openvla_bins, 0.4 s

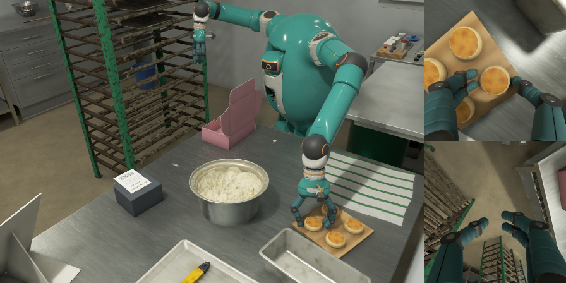R -77 -402 1700, -13 88 46, 39 47 -79, 22, tips 0 -20 145, 12 18 146, -12 18 146. L 302 240 1036, 6 95 29, -99 3 10, 59, tips 0 38 145, 12 -38 146, -12 -38 146. Base. Camera 790, -4 -85 -53

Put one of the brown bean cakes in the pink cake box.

128 128 128 128 128 128 44 128 128 128 128 128 128 128 128 128 128 125 125 128 128 128 104 128 124 128 128 132 128 128 132 128 128 128 128
